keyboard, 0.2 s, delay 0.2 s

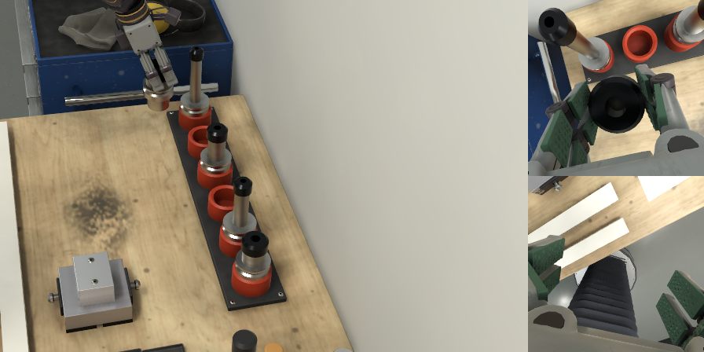R -414 950 852, 0 100 0, -49 0 -87, 112. L -132 1007 1433, 32 94 11, 30 1 -95, 55. Camera 1192, 5 66 75, 100 -8 0

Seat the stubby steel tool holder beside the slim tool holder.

R> a1 L> d17 r1 s10 x10
